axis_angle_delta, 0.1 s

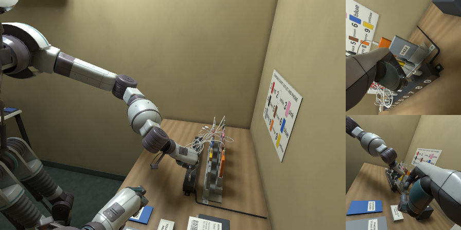R 543 -389 207, 20 51 -84, 66 56 49, 8, tips 24 38 133, 26 79 135, 8 54 93. L 773 -76 93, 23 45 -86, -96 26 -12, 0, tips 21 -48 153, 24 -70 156, 9 -55 79. Base. Camera 610 -799 718, 10 89 -44, 99 -10 2

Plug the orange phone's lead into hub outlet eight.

right position: 0.0 0.0 0.0; gripper: 0.8; thumb: 0.0 -0.1 0.0; index: 0.0 0.0 0.0; middle: 0.0 0.0 0.0
left position: 0.2 0.0 -0.1; thumb: 0.2 -1.4 -0.5; index: 0.2 1.5 -0.5; middle: 0.0 0.0 0.0
base: 0.0 0.0 0.0
